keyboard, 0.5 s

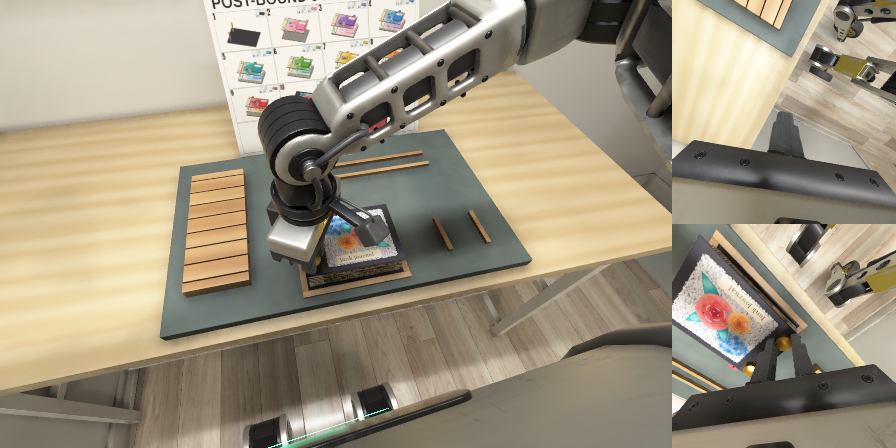R -34 384 216, 0 100 0, -33 0 -94, 21. L -324 245 87, 0 100 0, 46 0 -89, 0. Base. Head -15 54. Camera 1246, 0 81 58, 100 0 0

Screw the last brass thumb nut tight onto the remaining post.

R> s1 e64 x21
